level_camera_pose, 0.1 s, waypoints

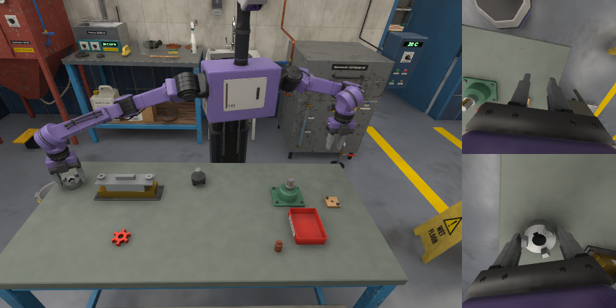R -615 697 736, 0 100 0, 90 0 44, 69. L 445 575 852, 0 100 0, 100 0 2, 34. Base. Camera 722, 2 59 80, 100 -3 0
R346674434500600500590500544069 L611644463500600500600500502034 B500500500

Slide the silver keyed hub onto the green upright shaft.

R346669434500600500590500544046 B500500499
